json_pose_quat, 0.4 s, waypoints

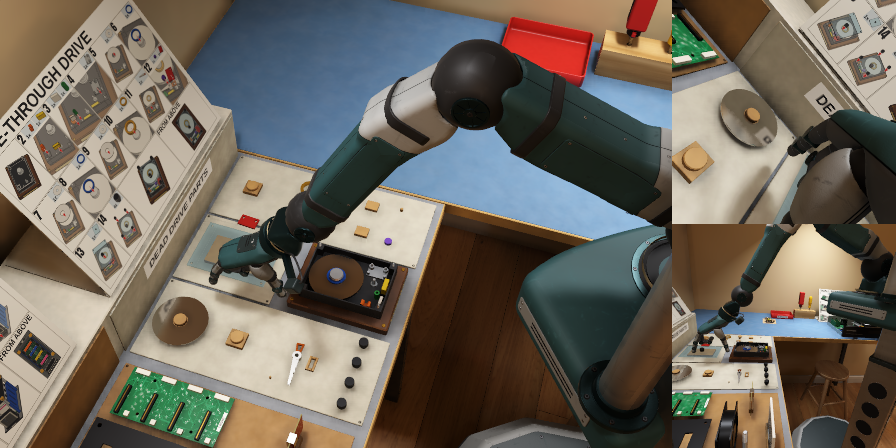R 393 524 63, 4 -2 -100, 50 86 1, 71, tips 15 -12 123, 16 105 123, 6 43 74. Base. Camera -340 606 1145, 59 -19 -79, -31 -95 0
{"arm": {"position": [0.393, 0.524, 0.063], "rotation": [0.022, 0.261, 0.965, -0.003], "gripper": 0.071, "thumb": [0.015, -0.012, 0.123], "index": [0.016, 0.105, 0.123], "middle": [0.006, 0.043, 0.074]}, "base": [0.000, 0.000, 0.000]}

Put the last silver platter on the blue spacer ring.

{"arm": {"position": [0.395, 0.631, 0.046], "rotation": [0.037, 0.202, 0.979, -0.005], "thumb": [0.015, -0.011, 0.123], "middle": [0.006, 0.044, 0.074]}}
